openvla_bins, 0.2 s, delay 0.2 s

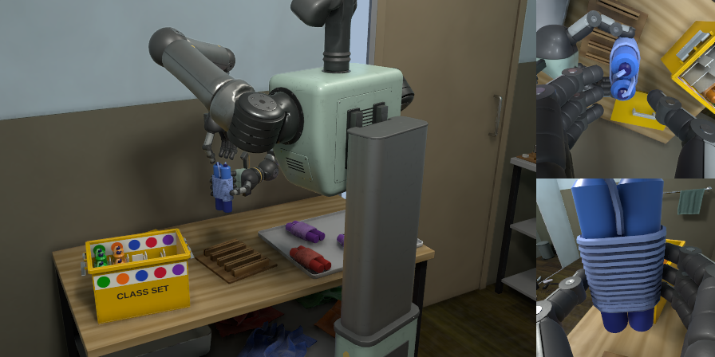R -145 35 1853, -62 28 -73, -78 -21 58, 68, tips 0 -44 145, 23 41 147, 0 41 146, -23 41 147. L -154 -72 1813, 2 94 34, -61 28 -74, 45, tips 0 32 145, 23 -31 147, 0 -31 147, -23 -31 147. Base. Camera 963, -1 -94 -35

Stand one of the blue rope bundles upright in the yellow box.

128 128 128 128 128 128 107 128 128 128 128 128 128 128 128 128 128 128 128 128 134 130 128 128 128 94 128 128 128 128 128 128 128 128 128 128 128 128 128 128 128
